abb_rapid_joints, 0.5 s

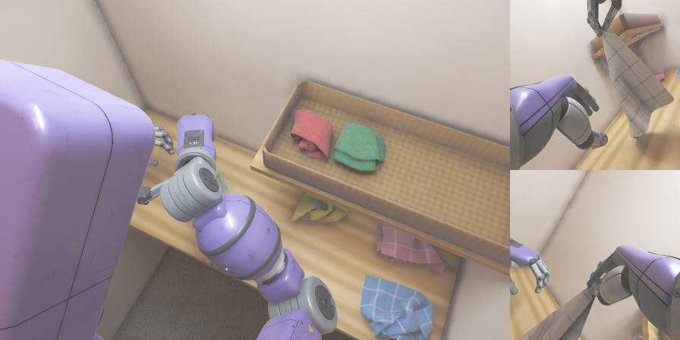R joints 56 7 -50 124 9 -88 34, 444 107 1117, 36 22 -90, 78 46 43, 0, tips 16 52 120, 23 59 126, 5 52 123, -12 52 122. L joints 14 32 14 101 93 -65 -54, 447 244 969, 29 -50 -82, -62 55 -56, 42, tips 15 -19 124, 21 -75 126, 4 -75 126, -13 -75 122. Torso joints 505. Base. Camera 132 -212 1748, 42 26 -87, 44 -90 -5
T_ROB_R: MoveAbsJ [56.4,6.5,-49.9,124.4,8.6,-87.9,33.8], vmax, fine, tool0;
T_ROB_R: g_MoveTo 0.0;
T_ROB_R: Set_thumb [16.5,51.5,119.6];
T_ROB_R: Set_index [23.3,59.4,125.7];
T_ROB_R: Set_middle [4.7,52.3,123.2];
T_ROB_R: Set_ring [-12.3,52.0,121.8];
T_ROB_L: MoveAbsJ [14.3,31.8,13.9,100.5,93.1,-65.3,-53.6], vmax, fine, tool0;
T_ROB_L: g_MoveTo 41.6;
T_ROB_L: Set_thumb [14.7,-18.7,124.4];
T_ROB_L: Set_index [20.8,-75.3,125.7];
T_ROB_L: Set_middle [4.0,-75.3,125.7];
T_ROB_L: Set_ring [-13.0,-75.4,122.0];
Set_torso [504.9];
Set_base [0.0,0.0,0.0];

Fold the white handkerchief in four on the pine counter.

T_ROB_R: MoveAbsJ [59.2,2.5,-53.2,119.6,1.9,-92.6,40.2], vmax, fine, tool0;
T_ROB_R: Set_thumb [20.7,79.5,100.4];
T_ROB_R: Set_index [19.0,32.4,112.6];
T_ROB_R: Set_middle [4.8,44.8,119.5];
T_ROB_L: MoveAbsJ [7.5,24.5,19.0,102.6,95.4,-58.6,-47.0], vmax, fine, tool0;
T_ROB_L: g_MoveTo 41.8;
T_ROB_L: Set_thumb [14.9,-18.5,124.4];
T_ROB_L: Set_index [20.8,-75.4,125.7];
T_ROB_L: Set_middle [4.1,-75.3,125.7];
T_ROB_L: Set_ring [-12.9,-74.6,122.0];
Set_base [-0.1,0.1,0.0];
